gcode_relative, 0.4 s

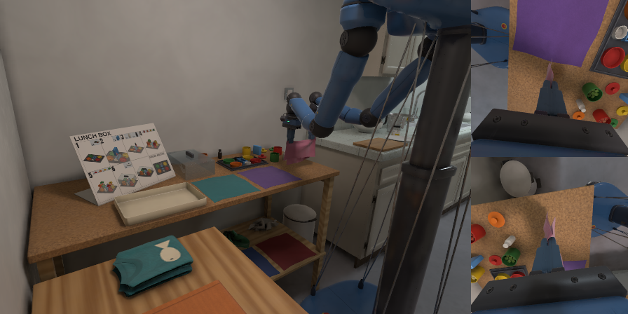R 571 -80 178, 0 1 -100, -98 -18 0, 2. L 538 99 178, 0 1 -100, 98 18 0, 2. Base. Camera -630 999 516, 86 -42 -29, -43 -90 2

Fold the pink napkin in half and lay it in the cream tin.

T1 G91 G1 X0.4 Y-0.1 Z0.0 A0.0 B0.0 C0.0 S5.4
T2 G91 G1 X0.4 Y-0.2 Z0.2 A0.0 B0.0 C0.0 S0.0
M100 (base) 18.7 87.4 7.8
